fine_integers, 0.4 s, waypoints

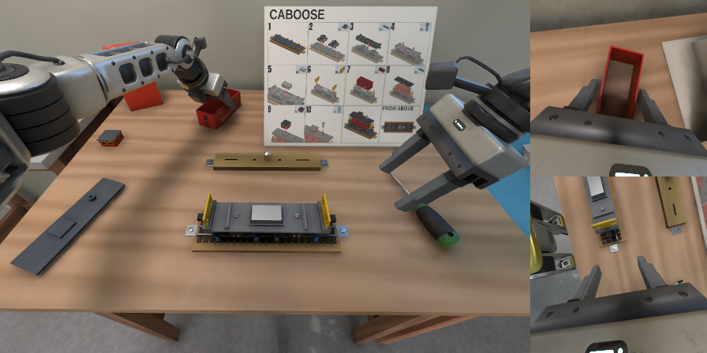R 339 -201 127, 2 44 -90, 100 -4 0, 65. L 724 133 44, 52 -24 -82, -42 -91 0, 71. Base. Head 0 48. Camera 119 0 387, 67 0 -74, 0 -100 0
33944,-20101,12669,-20156,-19276,-4701,6473,72410,13328,4374,28089,-6207,8836,7073,0,0,0,-21,8373

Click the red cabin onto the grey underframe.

33940,-20094,12672,-20155,-19278,-4703,6473,72395,13367,3207,28090,-6196,8839,6773,-16,0,1,-25,8365
